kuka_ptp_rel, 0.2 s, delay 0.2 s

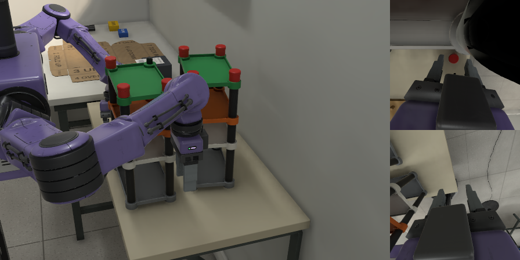R joints 146 73 41 126 71 105 -165, 401 -300 221, 0 0 -100, -5 -100 0, 52. L joints 103 70 58 139 -74 -72 -15, 324 173 79, -5 -24 -97, -98 19 0, 52. Torso joints 706. Base. Camera 137 -1114 821, 29 83 -49, 95 -32 1

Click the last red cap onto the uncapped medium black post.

R: PTP_REL {A1 -0.04, A2 -0.06, A3 0.02, A4 -0.05, A5 0.04, A6 -0.04, A7 0.01}
